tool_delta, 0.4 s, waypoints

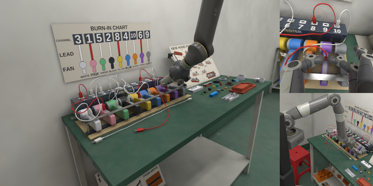R 130 257 869, -44 67 60, 78 -6 63, 8, tips 0 -18 159, 30 93 177, 0 13 161, -30 93 177. Base. Camera 341, -2 33 94, 100 7 0

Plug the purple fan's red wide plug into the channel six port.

R499500500500500500510t500496499i500527484m500506499r500523487
